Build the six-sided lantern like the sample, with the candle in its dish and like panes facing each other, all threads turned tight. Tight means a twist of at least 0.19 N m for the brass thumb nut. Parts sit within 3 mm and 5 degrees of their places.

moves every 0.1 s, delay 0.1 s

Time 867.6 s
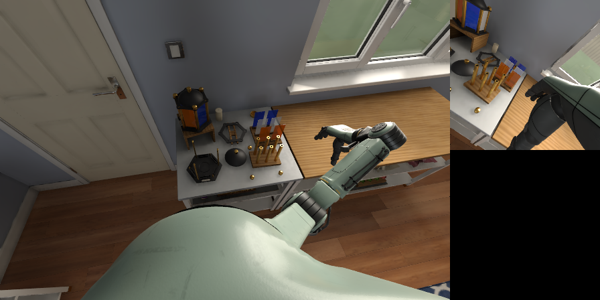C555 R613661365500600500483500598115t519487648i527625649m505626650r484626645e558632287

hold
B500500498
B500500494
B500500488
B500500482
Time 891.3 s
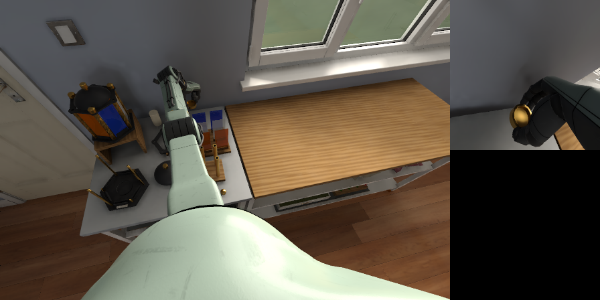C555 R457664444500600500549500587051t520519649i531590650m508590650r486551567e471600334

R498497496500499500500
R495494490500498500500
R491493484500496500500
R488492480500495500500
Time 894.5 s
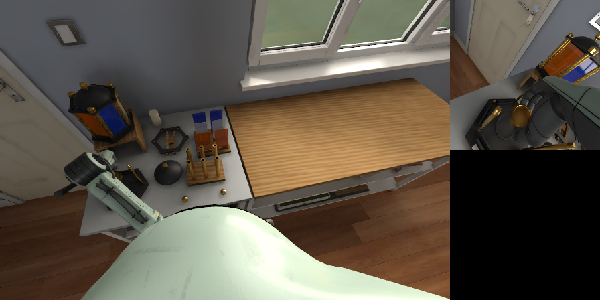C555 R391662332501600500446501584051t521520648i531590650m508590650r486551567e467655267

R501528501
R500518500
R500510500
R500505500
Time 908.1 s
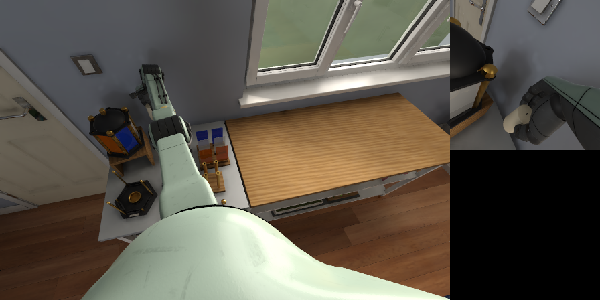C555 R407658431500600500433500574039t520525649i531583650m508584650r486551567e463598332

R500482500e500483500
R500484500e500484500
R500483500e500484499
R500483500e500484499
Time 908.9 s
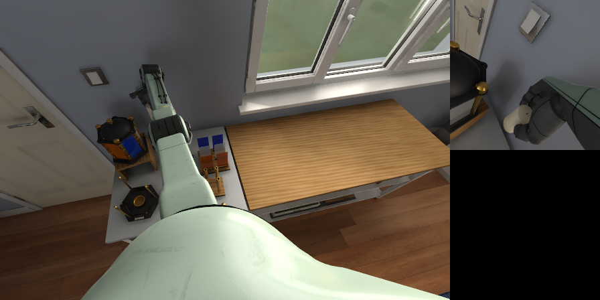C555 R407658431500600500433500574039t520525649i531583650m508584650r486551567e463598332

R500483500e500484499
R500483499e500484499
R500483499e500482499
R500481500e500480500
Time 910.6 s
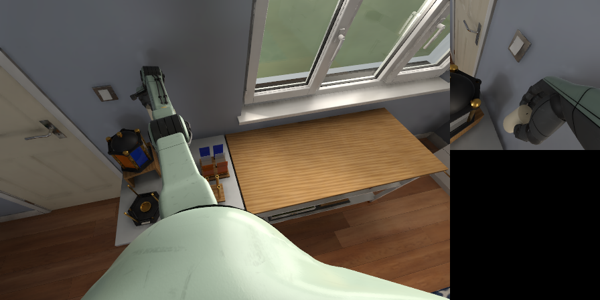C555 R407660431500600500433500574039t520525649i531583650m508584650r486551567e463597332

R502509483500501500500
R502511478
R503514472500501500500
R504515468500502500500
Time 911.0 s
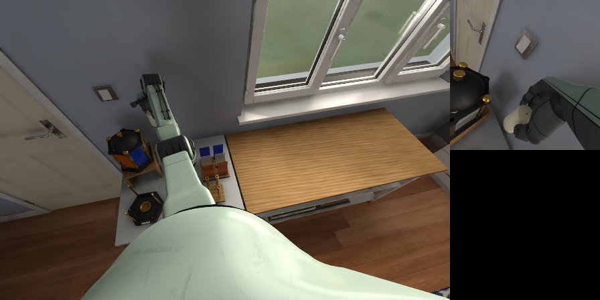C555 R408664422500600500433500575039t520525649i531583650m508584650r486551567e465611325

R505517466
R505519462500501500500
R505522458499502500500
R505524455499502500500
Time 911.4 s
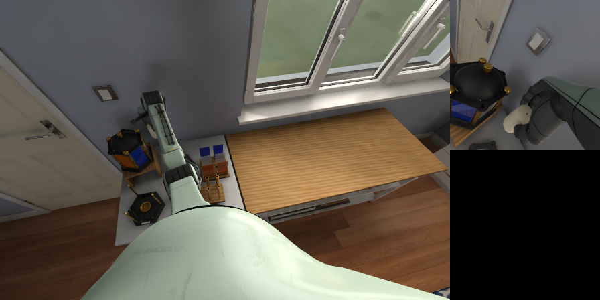C555 R410672406499600501435499576039t520525649i531583650m508584650r486551567e468630312

R505523455499502500500
R503524455499502499500
R501525456500502499500
R498526456500502500500
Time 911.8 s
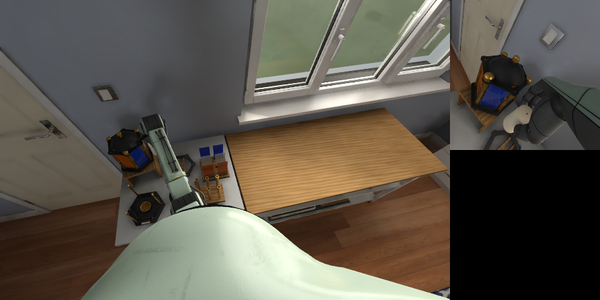C555 R411683387500600501438499579039t520525649i531583650m508584650r486551567e473645294

R496526457499502500500
R492527458499502500500
R489528459499502500500
R487529461499502500500
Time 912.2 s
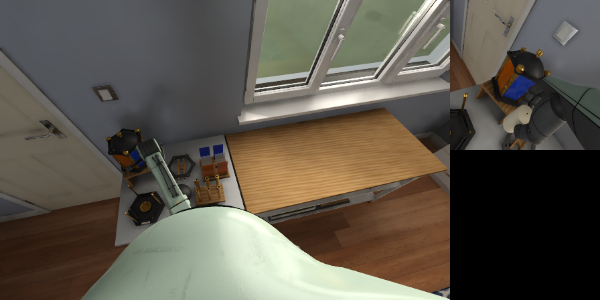C555 R409695368500600501441499581039t520525649i531583650m508584650r486551567e477654277

R484529462500502500500
R482529463500502500500
R481529463
R481528463499502500500
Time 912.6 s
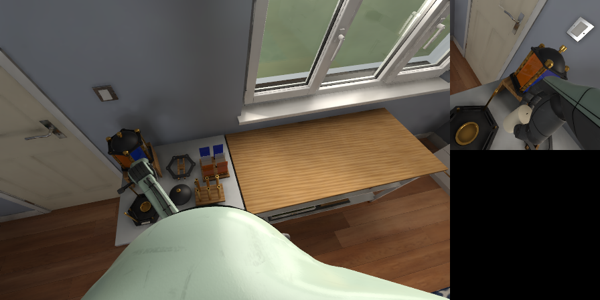C555 R401708351500600501443499582039t520525649i531583650m508584650r486551567e480658266

R482529463
R483526467500502500500
R486525472
R491522481500501501500
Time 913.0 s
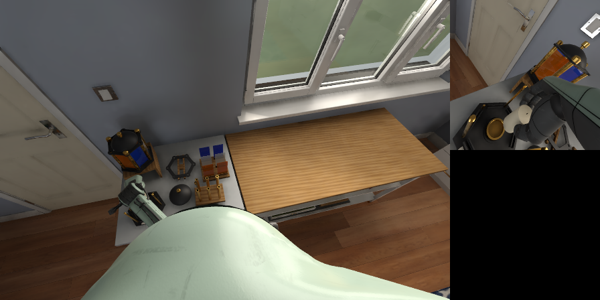C555 R393722334501600500446500584039t520525649i531583650m508584650r486551567e480660258

R496520491
R498514497
R500508500
R500503500
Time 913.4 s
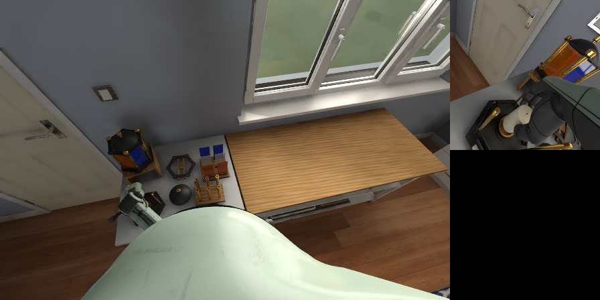C555 R391728332500600500446500584039t520525649i531583650m508584650r486551567e480660258

hold
R500499500
hold
hold
R500501500
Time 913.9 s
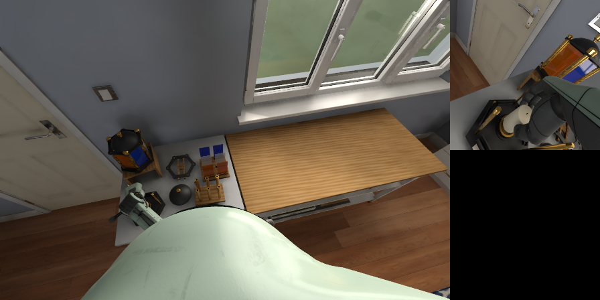C555 R391729332500600500446500584039t520525649i531583650m508584650r486551567e480660258

R500502500500500499500t502509498
R500503500
R500504500500500499500
R500505500
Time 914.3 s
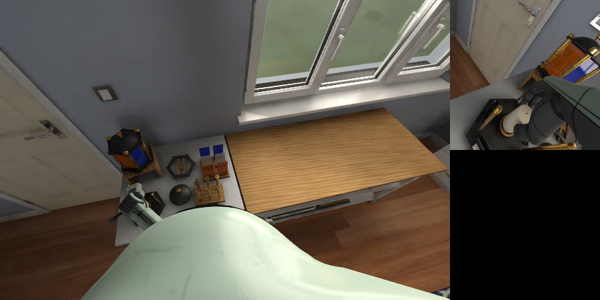C555 R391730332501600500446500584039t521526648i531584650m508583650r486551567e480660258

R500505500
R500505500
R500505500
R500505500
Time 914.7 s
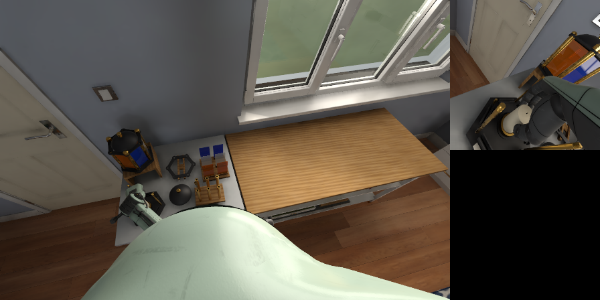C555 R391733332501600500446501584039t521526648i531584650m508583650r486551567e479660259

R501505500t500508499m500496498
R501505500
R500504499
R500503500
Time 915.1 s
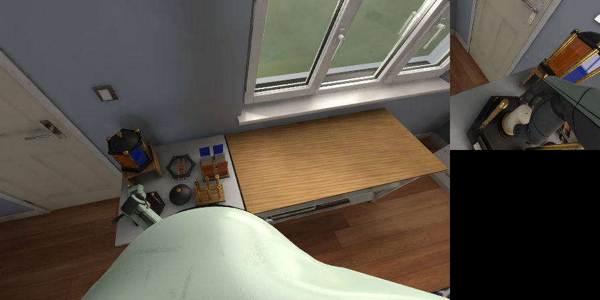C555 R391735332501600500446501584039t521525649i531583650m508583650r486551567e479659259

hold
R500500500
hold
hold
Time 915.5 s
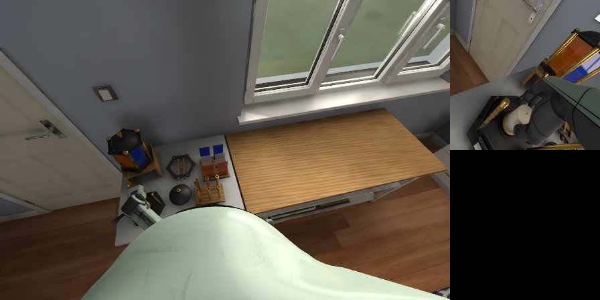C555 R391735332501600500446500584039t521525649i531583650m508583649r486551567e479659259

Rt500506499i499498500m500497499
Rt500502500i500499500m500499500
Rt500499500i500501500m500501500
hold
Rt500499500i500501500m500501500
Rt500499500i500501500m500501500
Rt500496500i500503500m500504500
Rt500494500i500508500m500509500r500499504
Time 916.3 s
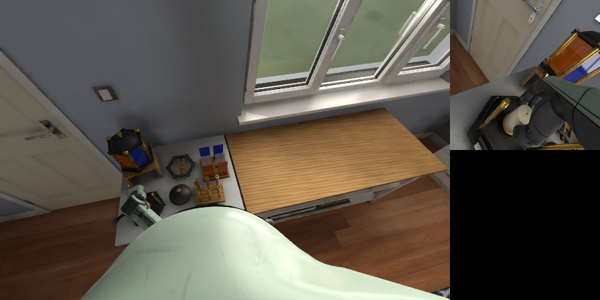C555 R391735332501600500446500584043t520523649i531585650m508585650r486551567e479659259

Rt500493500i500510500m500510500r500499506
Rt499496500r500499507
Rr500499507
Rr500499506
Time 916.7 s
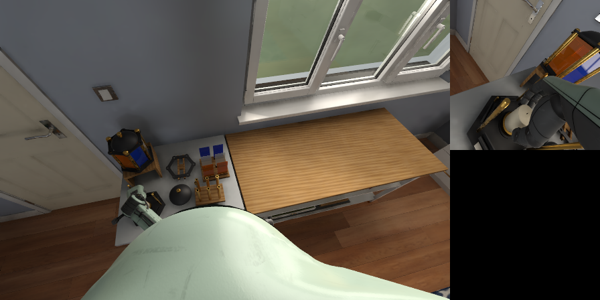C555 R391735332501600500446501584059t520517649i531595650m508595650r487550573e479659259

R500499500t500505500i500498500m500498500r500499505
R500495500t500508500i500494500m500494500
R501489500t500511500i500491500m500491500r500499501
R503480500t500511500i500489500m500489500
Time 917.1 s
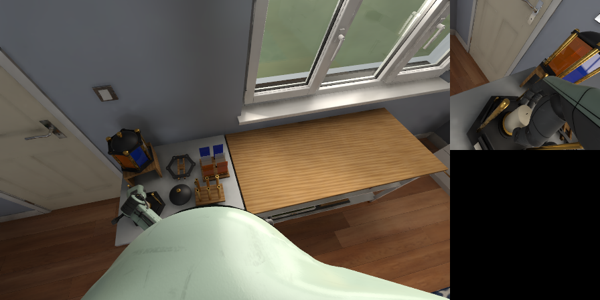C555 R391734332501600500446500584051t520522649i531592650m508592650r487549580e479660258

R508473501500499500500t500499500i499499500m500499500
R516468502500497500500t500503499i499498499m500498499r500500498
R525466503500495500500t500507498i499496499m500497499r500500496
R530465504499494500500t500501500i500498500m500498500r500500501
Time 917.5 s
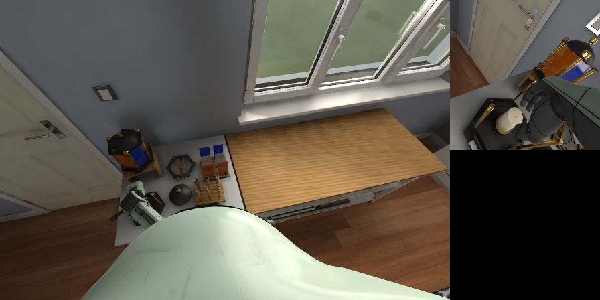C555 R397722332501600501444500583040t520527648i530586649m508586649r487548579e486661255

R533467505499494500500t500501501i501498501m500496501r500500502
R537476505500494500500t500497501i501502501m500501501
R542485505500495499500t500503500i500499500m500499500r500500499
R547491506500495499500t500501500i500498500m500498500r500500501
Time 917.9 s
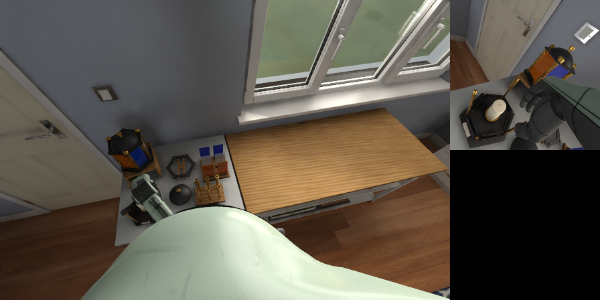C555 R410710334500600500437500578035t520529649i531584650m508583650r487548580e492662251

R549494507500494500500t500502500m500498500r500501500
R550495507500494500500t500505499i500497499m500497499r500500498
R551495507500494499500t500501500i500499500m500499500r500500499
R550494507500494499500t500503499i500498499m500498499
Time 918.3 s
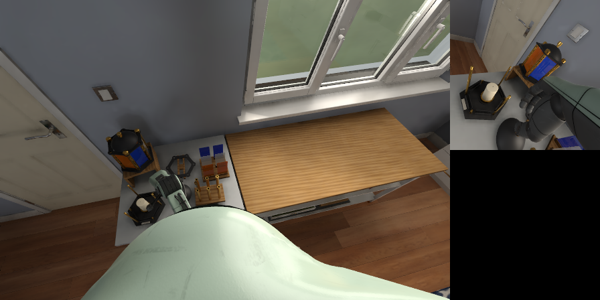C555 R431706336499600501431499572031t520532649i531582650m508581650r487549579e499663244

R549495506499494499500t500498501i500500501m500500501r500500502
R549497506499495499500
R547498506500495500500r500500501
R539501505500495499500
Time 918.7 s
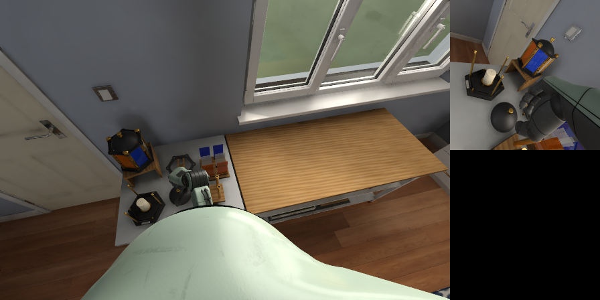C555 R453704339499600501425499566030t520532649i531581650m508581650r487548580e500663241

R530505504499496499500
R518511503
R509514502
R503512501500500499500
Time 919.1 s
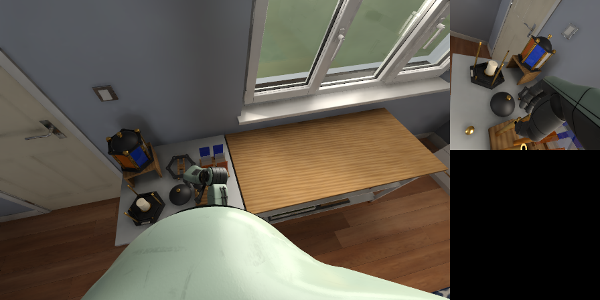C555 R466706341499600500421499561030t520531649i531581650m508581650r487548580e499663241

R501507500
hold
hold
R499501500
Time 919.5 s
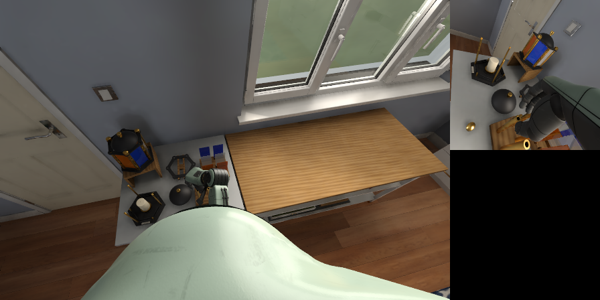C555 R467709341499600500421499561030t520531649i531581650m508581650r487548580e499663241

R499505500
R500510500
R500515500
R500518500
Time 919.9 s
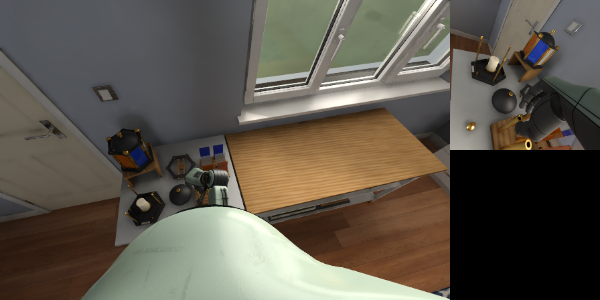C555 R467712341500600500421500561030t520531649i531581650m508581650r487548580e499663241

R500515500
R500510500
R500505500
hold
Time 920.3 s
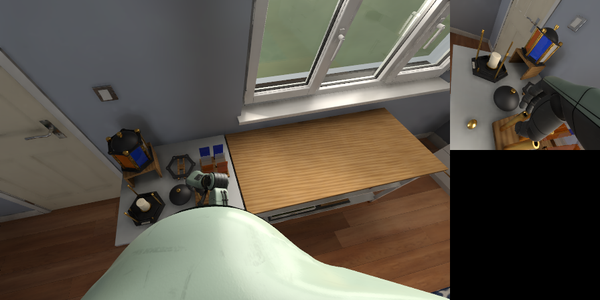C555 R467718341500600500421500561030t520531649i531581650m508581650r487548580e499663240

hold
Rt500503500i500497500m500497500
Rt500507500i500493500m500494500
hold
Rt500506499i500493499m500494499
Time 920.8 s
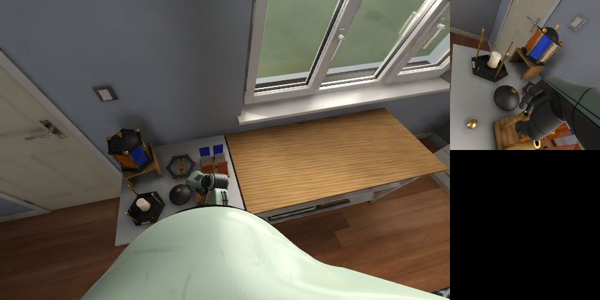C555 R467719341500600500421499561025t520534649i531578651m508578650r487548580e499663240

Rt500506499i500493499m500494499
Rt500505500i500494500m500494500
Ri500495500m500495500
Rt500499500i500499500m500499500
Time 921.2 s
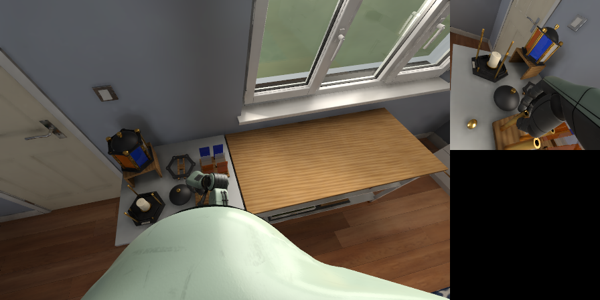C555 R467719341500600500421499561010t520541649i531570650m508571650r487548580e499663240

Rt500505498i499498499m500499499r500500499
Rt501511496i499496498m500497498r500500496
R500499500t501515495i499494498m500495497
R500494500i499494498m500494497r500500496
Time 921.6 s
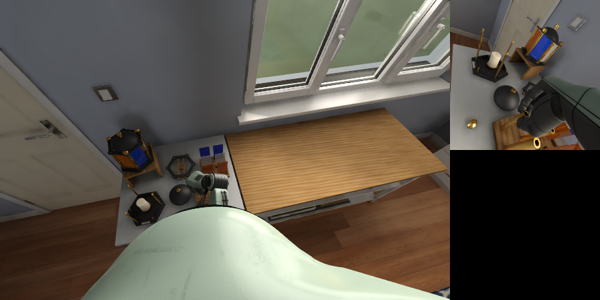C555 R467719341500600500421500561009t519542648i531569650m508570650r487548579e499663240

R500488500i498493497m499494497r500500497
R497482500i498493498r500500497
R492477501t502512497r500500497
R481477502m500494498r500501497
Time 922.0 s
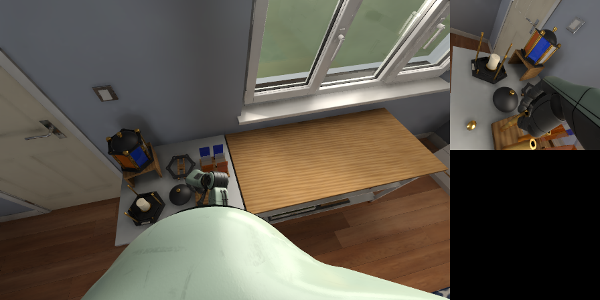C555 R467714341499600500421499561007t519543648i531568650m508569649r487549574e499663240

R469480502
R459481503t502512496r500501497
R453479503
R452477503
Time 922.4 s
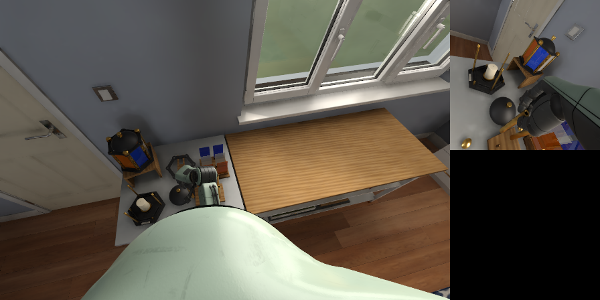C555 R454705342500600500421500561007t519543648i531568650m508569650r487550571e499663244

R452477503r500501498
R452478503
R452478503
R452478503
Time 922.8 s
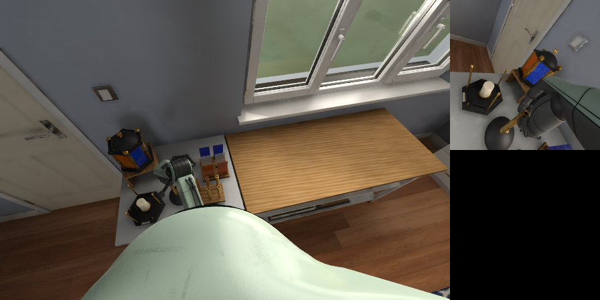C555 R433695343500600500421500561007t519543648i531569650m508569650r487551568e494662254

R453478503
R453477503
R452477503
R452478503
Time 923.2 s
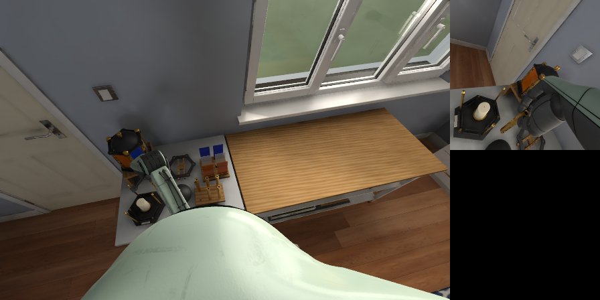C555 R412685345500600500421500561007t519543648i531569650m508569650r487551568e484659265

R453478503
R454478503
R457479503
R466485502
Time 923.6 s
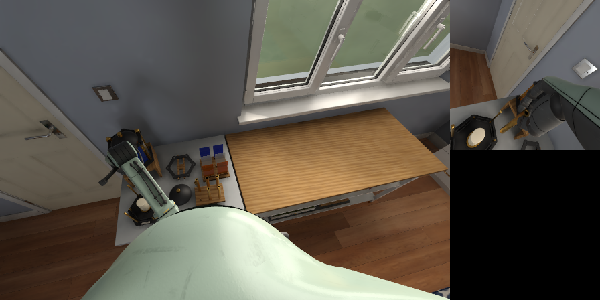C555 R391676346500600500421500561007t519543648i531569650m508569650r487551568e471654274

R475491501
R486499501
R493504500
R498507500
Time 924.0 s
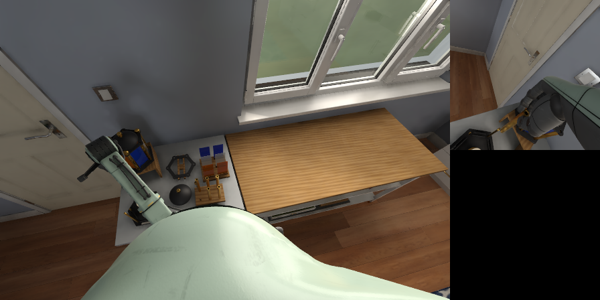C555 R379672347500600500421500561007t519543648i531569650m508569650r487551568e463649278

R500507500
R501506500
R500503500
R500502500
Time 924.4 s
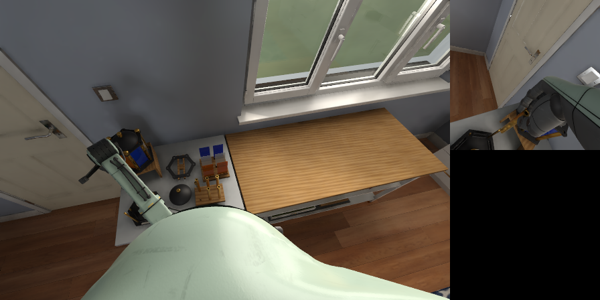C555 R378675347500600500421500561007t519543648i531569650m508569650r487551568e463650278

hold
hold
hold
R501500500
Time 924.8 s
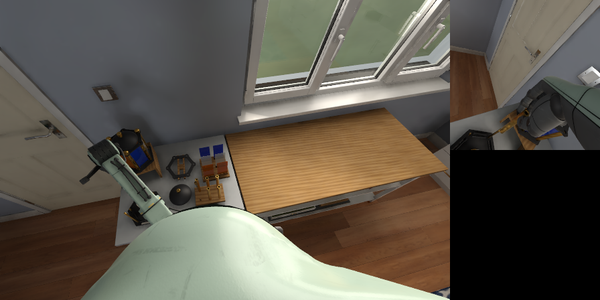C555 R378676347500600500421500561007t519543648i531569650m508569650r487551568e463650278

R501501499501500502500
R501502498501500503500
R502502498501500503500
R502502499502500503500
